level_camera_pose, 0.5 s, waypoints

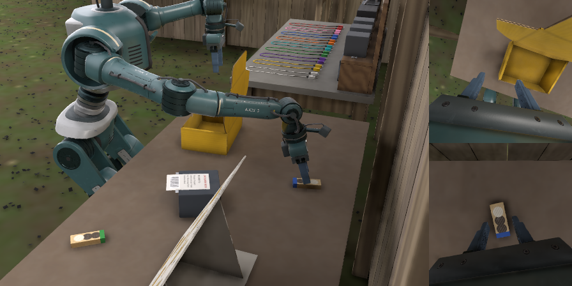R 271 707 1139, 31 95 -4, -10 0 -99, 50. L 17 529 1580, 8 100 -2, -19 -1 -98, 66. Base. Camera 747, 0 47 88, 100 -1 0
R568677535531595496490500401050 L504632645508600498481499402066 B500500500

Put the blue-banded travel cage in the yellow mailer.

R569683535531595497489500401027
